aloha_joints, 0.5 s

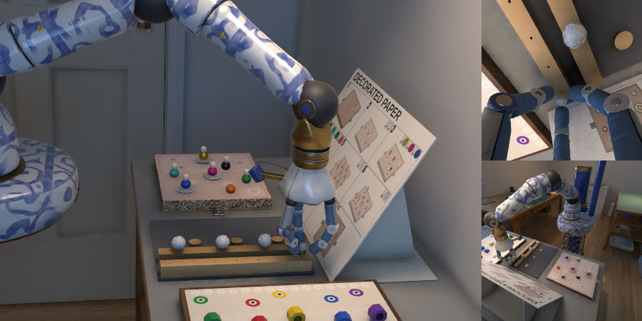R joints 0 60 -35 71 35 59 -71, 609 -185 836, 0 0 -100, 85 53 0, 21, tips 0 -19 146, 16 9 147, -16 9 147. Torso joints 523. Base. Camera 254 -1365 1474, 18 91 -37, 98 -18 5
[-0.006, 1.040, -0.605, 1.246, 0.608, 1.034, -1.234, 0.15, 0.000, -0.019, 0.146, 0.016, 0.009, 0.147, -0.016, 0.009, 0.147, 0.523, 0.000, 0.000, 0.000]

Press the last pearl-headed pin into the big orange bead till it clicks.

[-0.007, 1.039, -0.605, 1.248, 0.608, 1.032, -1.234, 0.05, 0.000, -0.012, 0.146, 0.008, 0.005, 0.147, -0.009, 0.005, 0.147, 0.523, 0.000, 0.000, 0.000]
